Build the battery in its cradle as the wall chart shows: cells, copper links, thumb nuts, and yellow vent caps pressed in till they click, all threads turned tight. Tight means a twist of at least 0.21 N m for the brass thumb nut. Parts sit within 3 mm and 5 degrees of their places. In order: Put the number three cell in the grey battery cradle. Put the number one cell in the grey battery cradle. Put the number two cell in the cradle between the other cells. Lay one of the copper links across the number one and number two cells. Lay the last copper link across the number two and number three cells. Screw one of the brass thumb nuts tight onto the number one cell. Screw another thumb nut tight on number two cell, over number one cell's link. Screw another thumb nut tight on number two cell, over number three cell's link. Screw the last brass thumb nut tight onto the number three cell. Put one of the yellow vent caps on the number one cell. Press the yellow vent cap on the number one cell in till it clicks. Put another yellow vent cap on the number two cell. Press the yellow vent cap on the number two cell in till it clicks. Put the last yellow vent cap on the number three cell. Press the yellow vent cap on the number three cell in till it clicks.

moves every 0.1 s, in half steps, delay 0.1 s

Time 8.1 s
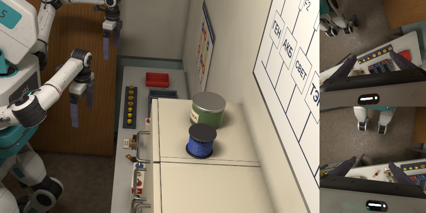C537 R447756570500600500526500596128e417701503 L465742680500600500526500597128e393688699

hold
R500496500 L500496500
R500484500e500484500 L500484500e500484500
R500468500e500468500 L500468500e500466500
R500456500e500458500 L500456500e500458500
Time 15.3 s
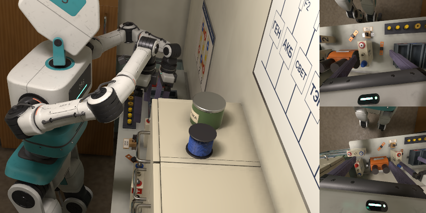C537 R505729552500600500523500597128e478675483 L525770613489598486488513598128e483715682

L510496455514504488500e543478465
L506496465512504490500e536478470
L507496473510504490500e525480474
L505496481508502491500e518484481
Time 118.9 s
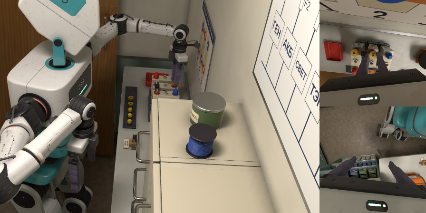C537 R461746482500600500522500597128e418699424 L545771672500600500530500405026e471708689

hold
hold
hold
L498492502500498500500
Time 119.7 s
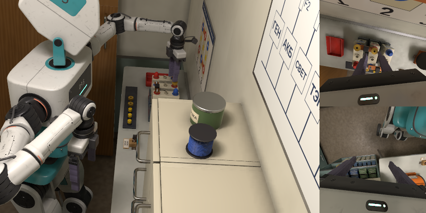C537 R461746482500600500522500597128e418699424 L539766673500600500541500409039e468708690

L406488525500434502500
L402498526500430502500
L402508528500428502500
L410524525498426502500e410524505
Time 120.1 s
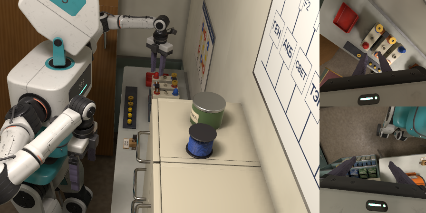C537 R461746482500600500522500597128e418699424 L519765679501600501581500441039e449712695

L419546521498426502500e413524499
L430566516500428502500e422518495
L441580514500428502500e430510492
L449586512500430502500e445508491
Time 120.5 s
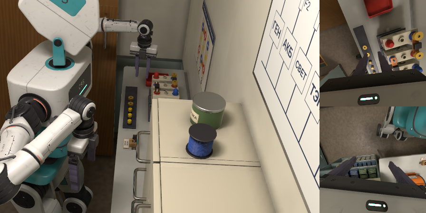C537 R461746482500600500522500597128e418700424 L502776683501600500600499493039e430716696

L456588511500432502500e455508490
L464582510500440500500e463504492
L472574507500454500500e475506494
L483558505500470500500
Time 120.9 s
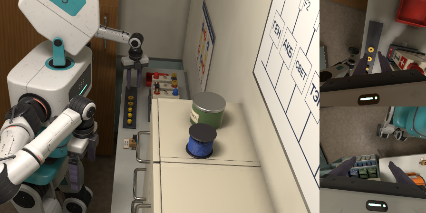C537 R461746482500600500522500597128e418700424 L492795686500600500592500540039e419718693

L493540503500486500500
L498524502500496500500
hold
hold
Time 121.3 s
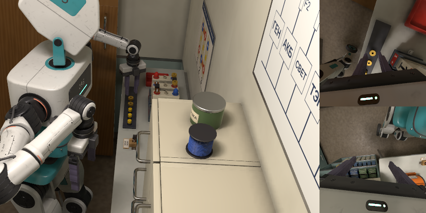C537 R461746482500600500522500597128e418699424 L491803686500600500587500550039e418718693

L500500500500502500500
L500510498500512500500
L500520498500524500500
L500524498500530500500
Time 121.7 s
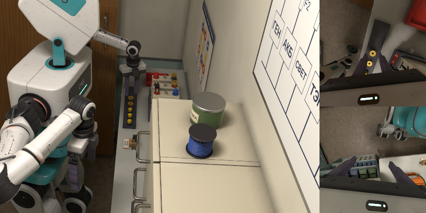C537 R461746482500600500522500597128e418699424 L491805686500600500590500544039e418718693

L500524498500528500500e508504501
L500522500500518500500
L502518500500506500461
L500512500
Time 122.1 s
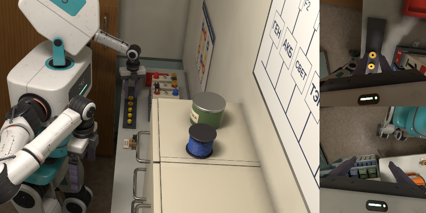C537 R461746482500600500522500597128e418700424 L491810686500600500596500528039e420718694

hold
hold
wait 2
L500494500500498500500
L502474498500486500500
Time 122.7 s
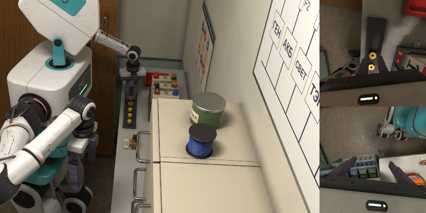C537 R461746482500600500522500597128e418700424 L491811686500600500596500528026e421718694

L507452497500470500500
L511440494500440500500e496508497
L518436491500414500500e500508500
L520436489500402500500e512506502
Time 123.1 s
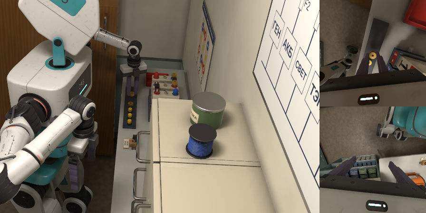C537 R461746482500600500522500597128e418699424 L492802685500600500585500552026e419719693

L520436487500398502500e522508504
L524436488500398500500e528504505
L524438488500398500500e532500505
L526438488500398500500e535496506
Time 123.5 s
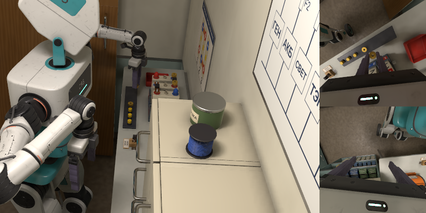C537 R461746482500600500522500597128e418699424 L497787682500600500525500597026e423720694

L529440487500398500500e537494506
L531444485498398500500e542496505
L533450483498398500500e548490504
L538456482500398500500e550486505
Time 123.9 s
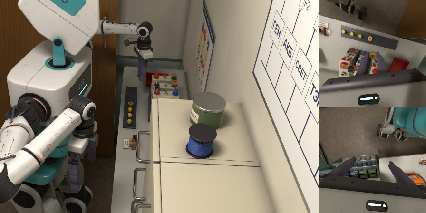C537 R461746482500600500522500597128e418699424 L504774679500600500450500587026e431719695

L542460481500398500500e557484502
L546470480500398500500
L548480480500400500500
L546492480500412500500
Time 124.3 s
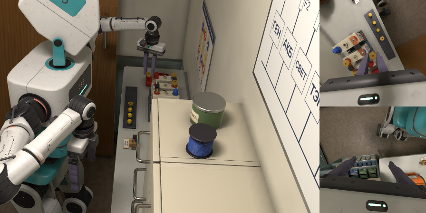C537 R461746482500600500522500597128e418700424 L513765675500600500404500526026e443715696

L542504483500428498500
L528516489500452498500
L513522494500474498500
L504514499
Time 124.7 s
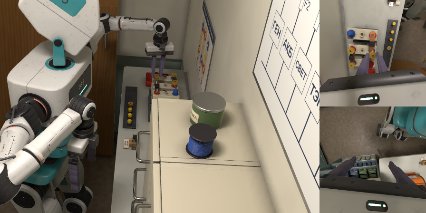C537 R461746482500600500522500597128e418700424 L521766672499600500404499472026e452712695

L500504500500498500500
L500500500
hold
hold
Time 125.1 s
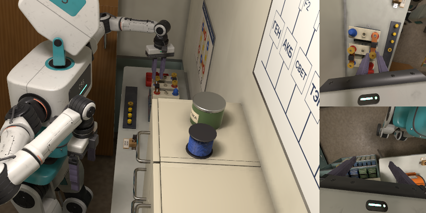C537 R461746482500600500522500597128e418700424 L522767671500600500405500468026e452712695

L500502498500496500500
L502504498500490500500
L502506498500482500500
L500508500500472500500
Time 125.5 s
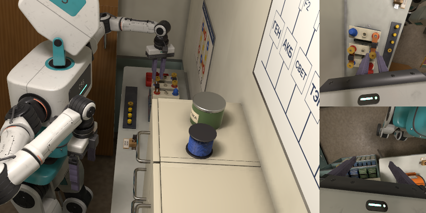C537 R461746482500600500522500597128e418700424 L522768671500600500406500465026e452712695

L500510500500468500500
L500510500500468500500
L500510500500474498500
L502512500500482498500
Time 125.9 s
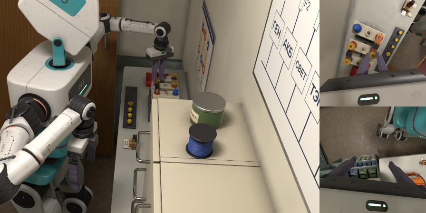C537 R461746482500600500522500597128e418700424 L522769671499600500417500444026e452712695

L502506500
hold
hold
L504500501498548500504
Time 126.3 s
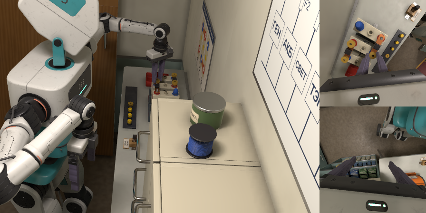C537 R461746482500600500522500597128e418700424 L522771671500600500422500438026e452712695

L504500501500598500500
L502500500500616500500
L502500500500618500500e500504498
L502500500500616500500
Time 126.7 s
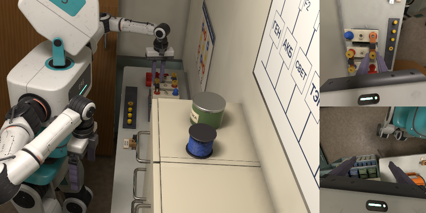C537 R461746482500600500522500597128e418700424 L522771671500600500400500490026e451712695

L502500500500616500500
L502500500500616500500
L502500500500616500500
L502500500500616500500
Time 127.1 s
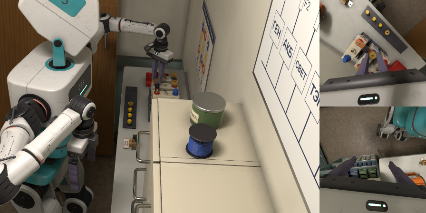C537 R461746482500600500522500597128e418700424 L522771671500600500430500571026e451712695

Re500500498 L502500500500616500500e502506498
L502500500500616500500
L502500500500616500500
L502500500500616500500
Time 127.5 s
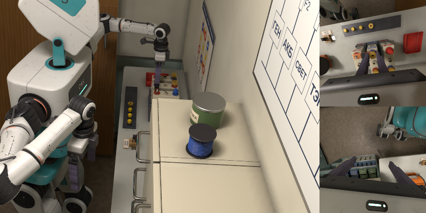C537 R461746482500600500522500597128e418700424 L522771671500600500510500599026e452713695

L502500500500616500500
L502500500500616500500
L502500500500616500500
L502500500500616500500
